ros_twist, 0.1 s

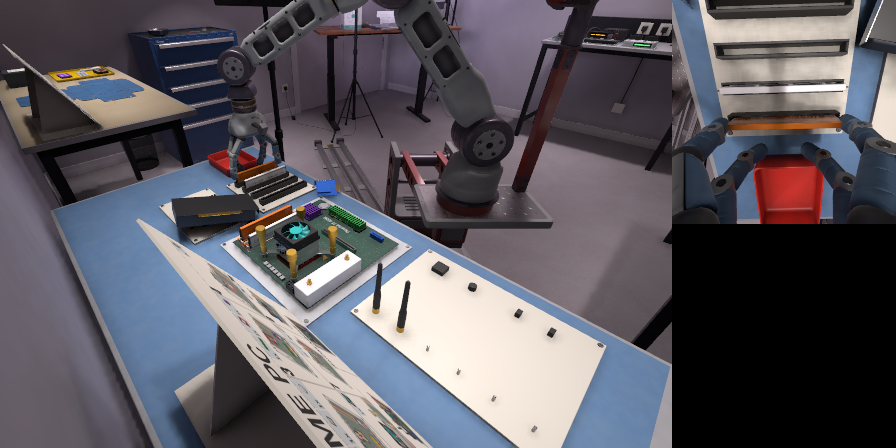R 327 -605 37, 1 0 -100, 69 -72 1, 120, tips 18 -68 146, 18 68 146, -18 28 149, -18 -28 149. Base. Camera 1159 -365 439, -81 -1 -59, -1 100 -1

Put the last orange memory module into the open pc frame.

twist: {linear: {x: 0.062, y: 0.018, z: 0.199}, angular: {x: -0.03, y: -0.02, z: -0.16}}
gripper: {position: 0.106}
thumb: {thumb_x: 0.000, thumb_y: 0.000, thumb_z: 0.000}
index: {index_x: 0.000, index_y: 0.000, index_z: 0.000}
middle: {middle_x: 0.000, middle_y: 0.000, middle_z: 0.000}
ring: {ring_x: 0.000, ring_y: 0.000, ring_z: 0.000}
cmd_vel: {linear: {x: 0.000, y: 0.000}, angular: {z: 0.00}}
